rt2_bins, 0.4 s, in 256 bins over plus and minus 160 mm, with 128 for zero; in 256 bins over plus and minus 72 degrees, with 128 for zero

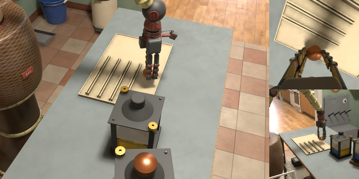R 629 250 69, 1 0 -100, -63 77 -1, 53. Base. Camera 977 -569 881, -31 62 -72, 88 47 2

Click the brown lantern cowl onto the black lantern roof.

0 139 92 189 128 128 121 169 128 128 128
